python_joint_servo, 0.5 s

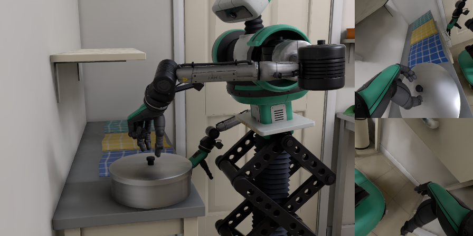R joints -47 12 5 122 17 -41 -11, 193 -256 604, -16 -4 -99, 97 17 -17, 96, tips 15 -12 123, 21 106 124, 4 106 125, -13 107 122, -28 104 102. L joints 91 88 -87 107 118 -62 -54, 439 326 939, 0 -1 -100, -41 91 -1, 47, tips 15 -16 125, 24 -78 125, 6 -78 125, -10 -40 66, -21 -39 60. Torso joints 236. Base. Camera 506 1237 1211, -14 -97 -21, -99 15 -2
right.servo_j([-0.819, 0.210, 0.096, 2.128, 0.305, -0.710, -0.197])
right.gripper.move(0.096)
right.move_thumb(0.015, -0.012, 0.123)
right.move_index(0.021, 0.106, 0.124)
right.move_middle(0.004, 0.106, 0.125)
right.move_ring(-0.013, 0.107, 0.122)
right.move_little(-0.028, 0.104, 0.102)
left.servo_j([1.592, 1.529, -1.513, 1.873, 2.063, -1.089, -0.942])
left.gripper.move(0.047)
left.move_thumb(0.015, -0.016, 0.125)
left.move_index(0.024, -0.078, 0.125)
left.move_middle(0.006, -0.078, 0.125)
left.move_ring(-0.010, -0.040, 0.066)
left.move_little(-0.021, -0.039, 0.060)
torso.move(0.236)
base.move(0.000, 0.000, 0.000)

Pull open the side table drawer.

left.servo_j([1.625, 1.554, -1.461, 1.898, 2.074, -1.160, -0.899])
left.move_thumb(0.015, -0.015, 0.124)
left.move_ring(-0.010, -0.041, 0.066)
left.move_little(-0.022, -0.039, 0.060)
